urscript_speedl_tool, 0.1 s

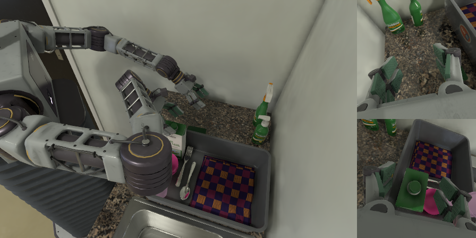R -18 667 558, 69 70 -21, -30 1 -95, 90. L 112 732 756, 72 66 -22, -29 0 -96, 76. Camera 893, 0 76 65, 100 0 0

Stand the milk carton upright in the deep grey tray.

speedl(in_tool([-0.004, -0.016, -0.200, 0.00, 0.00, 0.00]), a=5) # right
rq_move(50) # right
speedl(in_tool([0.000, 0.000, 0.000, 0.00, 0.00, 0.00]), a=5) # left
rq_move(83) # left
